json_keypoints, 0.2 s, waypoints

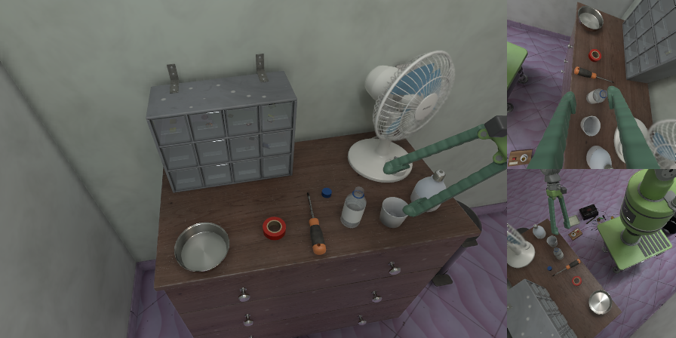R 640 -34 244, 18 52 -83, 84 36 41, 72. Camera 193 227 742, 70 10 -71, 9 -99 -5
{"arm": {"points": [618.5, -96.5, 344.0, 601.5, -50.5, 225.2, 679.0, -17.1, 263.0]}}

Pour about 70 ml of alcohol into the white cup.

{"arm": {"points": [607.3, -97.1, 324.2, 595.8, -40.5, 209.4, 677.6, -21.1, 248.0]}}
